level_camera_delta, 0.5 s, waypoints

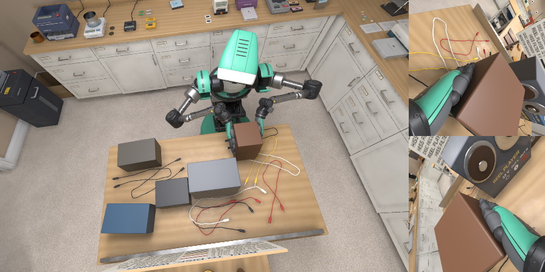R 177 937 416, 92 27 -29, -40 55 -73, 27, tips 48 106 74, 26 143 98, 4 153 102, -18 144 98, -40 123 85. L 187 947 426, -84 28 -47, -54 -57 62, 28, tips 49 -105 75, 27 -143 98, 5 -153 102, -18 -145 98, -40 -122 85. Base. Camera 1110, -5 90 43, 100 5 0

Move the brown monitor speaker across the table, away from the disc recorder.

R515492508498495498497t502500500i501500497m503491509r503487512l502495505 L485492505497506500485t501500500i501504501m501505506r502497494l500502502 B500522499
